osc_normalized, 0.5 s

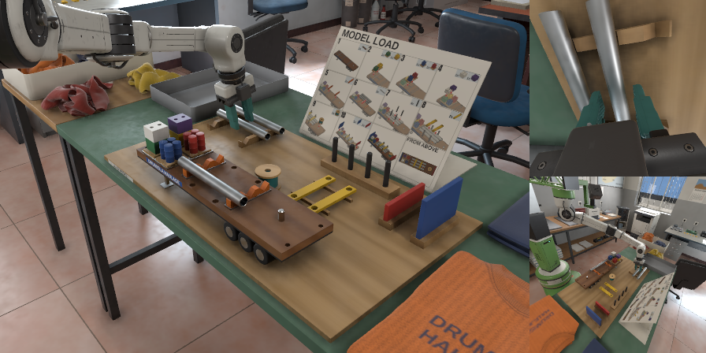R 998 101 46, 16 -5 -99, -94 30 -17, 40. Base. Camera -16 -606 606, 73 46 -51, 52 -85 -2

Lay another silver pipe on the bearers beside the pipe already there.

[0.000, -0.002, -0.006, 0.000, 0.000, 0.000, 0.99, 0.000, 0.000, 0.000]
